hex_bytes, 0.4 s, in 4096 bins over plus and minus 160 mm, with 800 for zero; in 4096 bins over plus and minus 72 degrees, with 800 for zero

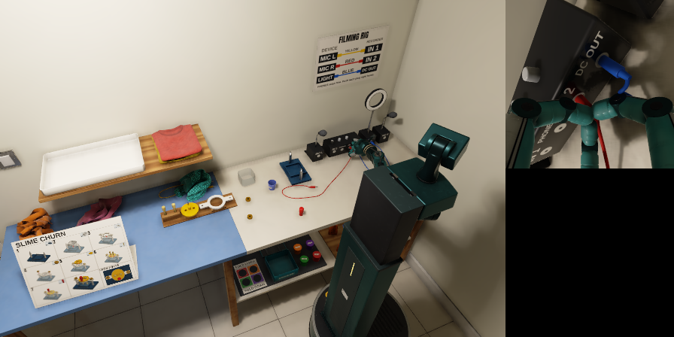R 563 1354 1624, -26 67 69, 23 74 -63, 2, tips 0 -4 134, 10 6 138, -11 6 137. Base. Camera 2196, -2 68 74, 100 2 0

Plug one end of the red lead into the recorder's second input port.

7FD7E87EA800800800FFF800800800800800800800800800800800800
